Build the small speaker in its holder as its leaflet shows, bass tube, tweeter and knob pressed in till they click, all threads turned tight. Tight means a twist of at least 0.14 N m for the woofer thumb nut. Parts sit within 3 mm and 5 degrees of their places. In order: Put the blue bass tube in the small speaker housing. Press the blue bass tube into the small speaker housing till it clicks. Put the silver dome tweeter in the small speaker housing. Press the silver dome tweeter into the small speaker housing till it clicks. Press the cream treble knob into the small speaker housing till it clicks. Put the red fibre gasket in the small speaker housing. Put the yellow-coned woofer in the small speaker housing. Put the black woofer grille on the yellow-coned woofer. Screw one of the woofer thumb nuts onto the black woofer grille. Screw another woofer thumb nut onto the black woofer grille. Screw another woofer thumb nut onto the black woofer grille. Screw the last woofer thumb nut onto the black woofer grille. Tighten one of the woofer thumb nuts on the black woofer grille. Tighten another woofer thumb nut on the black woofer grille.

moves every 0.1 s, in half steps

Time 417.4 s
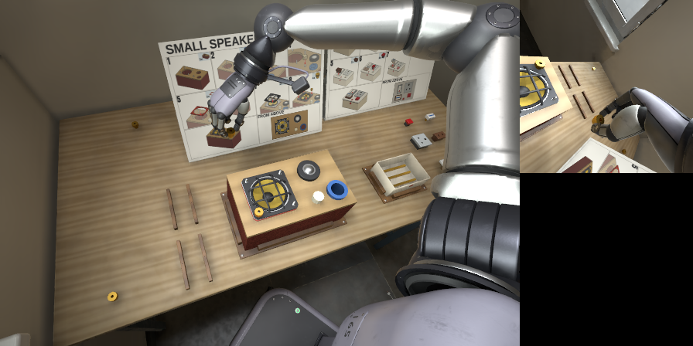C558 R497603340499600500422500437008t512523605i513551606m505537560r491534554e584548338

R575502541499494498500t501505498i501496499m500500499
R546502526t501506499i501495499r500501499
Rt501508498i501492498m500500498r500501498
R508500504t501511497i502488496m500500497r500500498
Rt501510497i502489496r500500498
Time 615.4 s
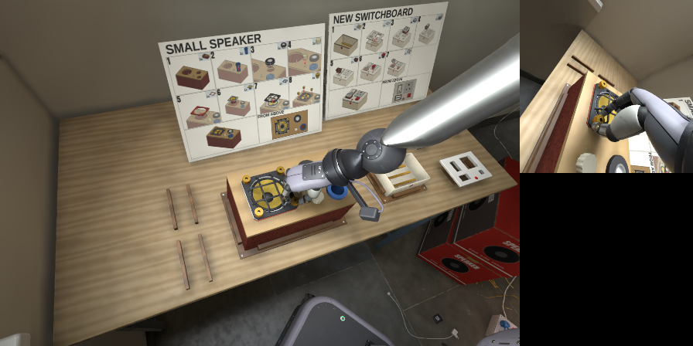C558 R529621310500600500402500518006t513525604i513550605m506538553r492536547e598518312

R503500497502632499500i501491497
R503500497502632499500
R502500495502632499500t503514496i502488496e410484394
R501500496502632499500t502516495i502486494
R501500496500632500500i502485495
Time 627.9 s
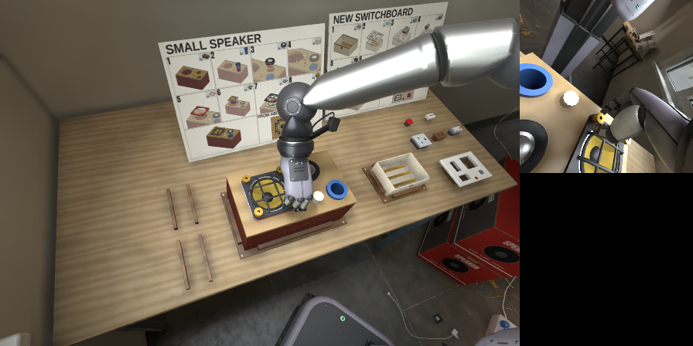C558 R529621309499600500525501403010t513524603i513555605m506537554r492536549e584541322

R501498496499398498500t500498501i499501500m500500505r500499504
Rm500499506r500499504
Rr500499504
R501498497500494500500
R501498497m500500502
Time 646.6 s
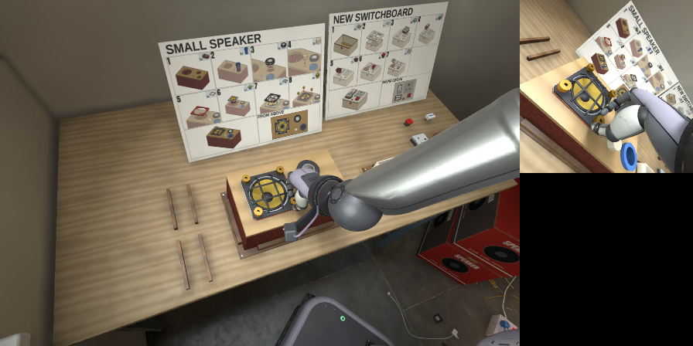C558 R529621310500600501460499592010t514524604i513555605m506537553r492536547e575513283

R504500494499368498500i500499500
R502502495497368499500t499498500i500501500m500499504r500499504
R501500497500366500500m500498506r500498505
R501500497501366502500m499499507r500498505
R500500500501366502500r500499504
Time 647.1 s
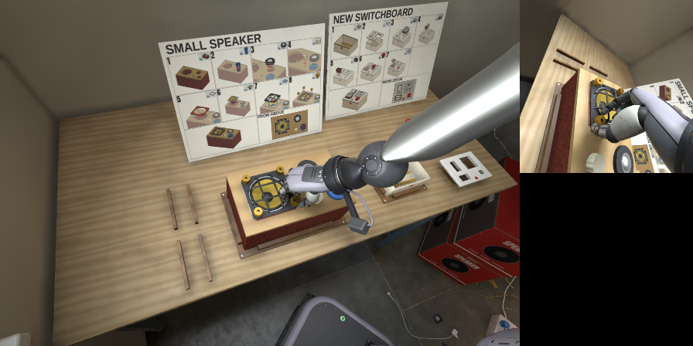C558 R529621309501600500402501521011t513522604i513556605m505536559r492533552e592515305

R501500502501366502500i500501500m500501503r500500503
R501500502500364500500m500501502e552572583
R501500502503366501500i500501501
R501500502501370502500m500500501r500500501
R503500501500404500500m500500501
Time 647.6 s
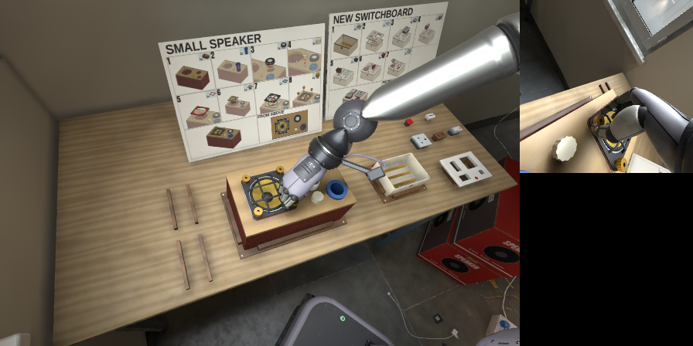C558 R529622309500600501425500434012t513522604i513557606m505536562r492534555e602529322

hold
hold
R501496497500494500500
hold
R499498498
hold
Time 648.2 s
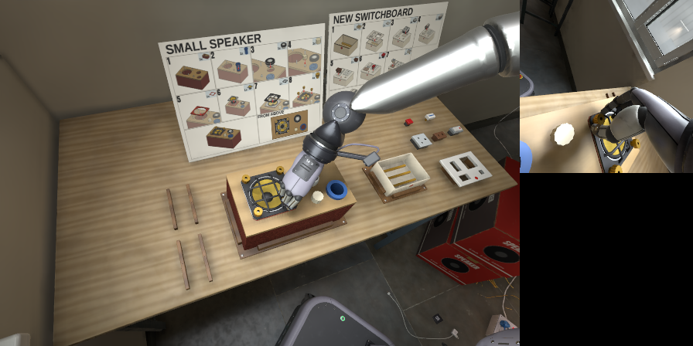C558 R530622310500600501436500423012t513522604i513557606m505537562r492534555e601533325

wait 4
R499500496
hold
R497498497
hold
hold
hold
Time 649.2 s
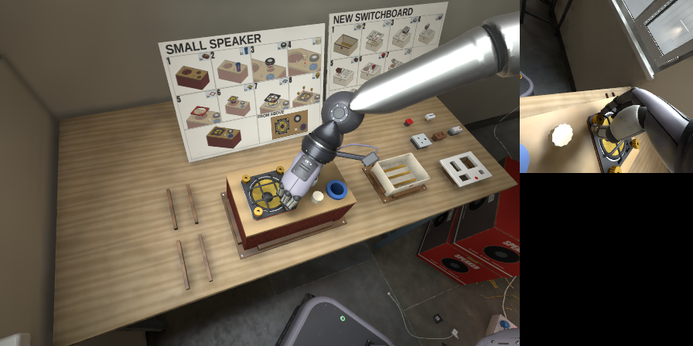C558 R529622309500600501436500423012t513522604i513557606m505537562r492534555e600533324

Rt500504500i500495500
Rt500505500i500494500
Ri500494500
Rt500501500
Rt501510497i502490496m500500499
Rt502523491i504478490m500500497r500500498
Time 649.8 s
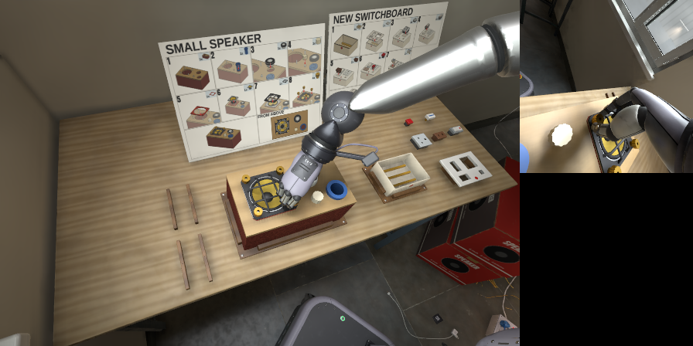C558 R529622309500600501436500423006t513525604i513550605m505537562r492534555e600533324

Rt504534483i507469482
Rm500500497r500500497
Ri506470482m500500497
Rr500500498
Rm500500497r500500498
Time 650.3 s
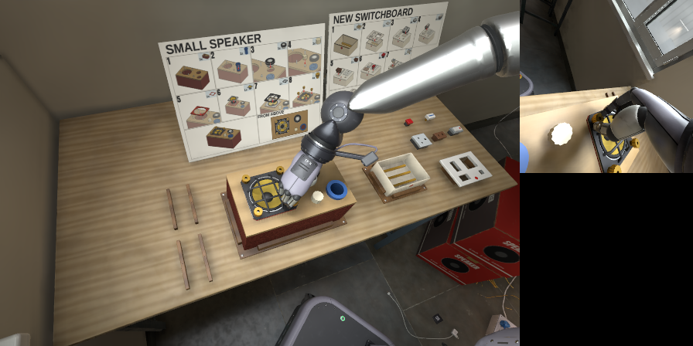C558 R529622310500600501436500423004t511527604i513549605m505537557r492534551e600533324

hold
Rt506532484m500500498r500500498
Rt507532484m500500498r500500498
hold
hold
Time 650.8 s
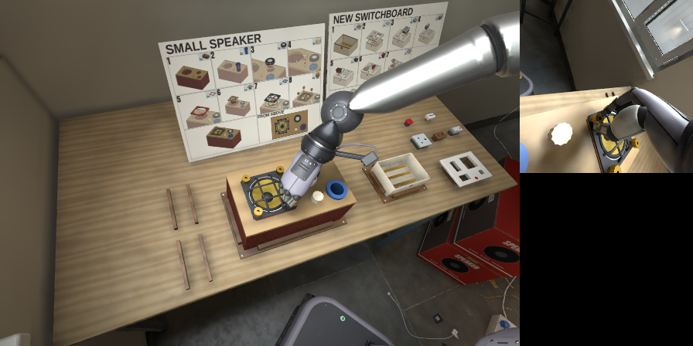C558 R529622310500600501436500423004t511527604i513549605m506537554r492534549e600533324

Rm500501498r500501499
hold
hold
hold
Ri506470483r500501499
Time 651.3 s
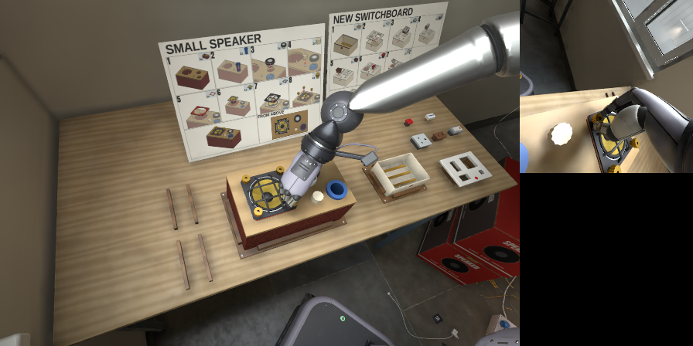C558 R529622310500600501436500423004t511527604i513549605m506538552r492535548e600533324

hold
hold
hold
hold
hold
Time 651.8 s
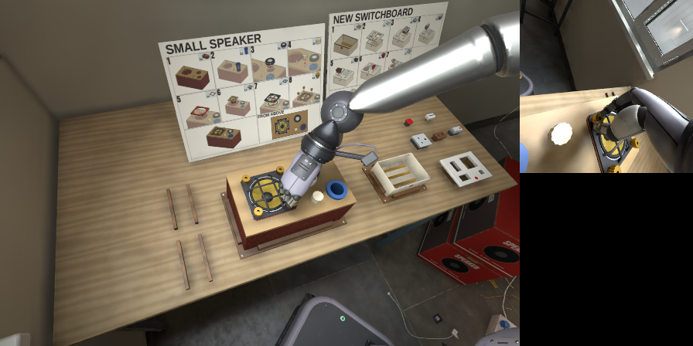C558 R529622310500600501436500423004t511527604i514549605m506538552r492536547e600533324

Rt508532484r500501500
hold
hold
hold
hold
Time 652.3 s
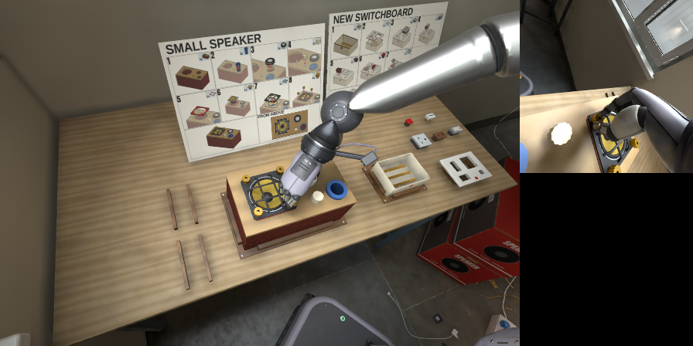C558 R529622310500600501436500423004t512527604i514549605m506538552r492536547e600533324

hold
hold
hold
hold
hold
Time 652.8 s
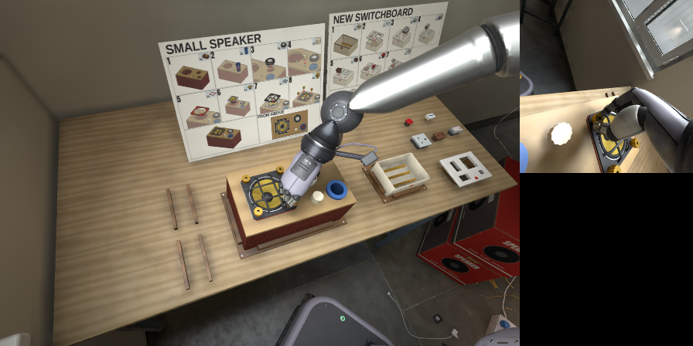C558 R529622310500600501436500423004t512527604i514549605m506538552r492536547e600533324

Rt508532483i506471483
hold
hold
hold
R502498493500502500500
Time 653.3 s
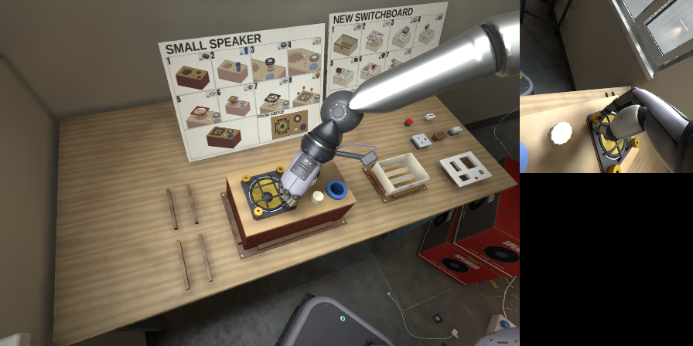C558 R529622310500600501436500423004t514527604i513549605m506538552r492536547e600533324

R502498493498514501500
R504498492498528501500
R504498494498540501500
R502498493500544500500
R502498493499546498500
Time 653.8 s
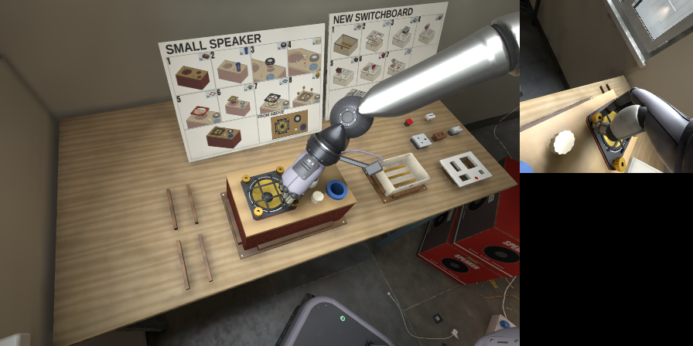C558 R529622310499600500421500438004t513527604i513549605m506538552r492536547e602531324

R502498493499546498500
R502498493500546500500
R502498493500544500500
R502498493500532500500
hold
